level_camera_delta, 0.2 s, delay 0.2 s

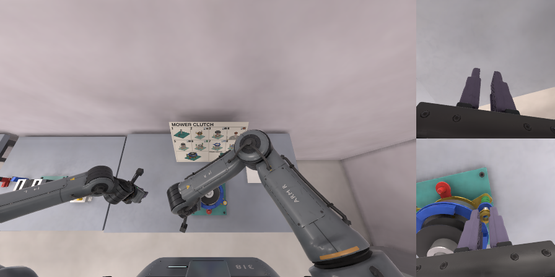R -80 779 -28, 0 100 0, -100 0 2, 16. L -326 744 21, 0 100 0, 87 0 -50, 20. Base. Head 0 67. Camera 902, 0 92 39, 100 0 0

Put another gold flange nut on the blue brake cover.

R500503500500500500484 L500500500 B500500500
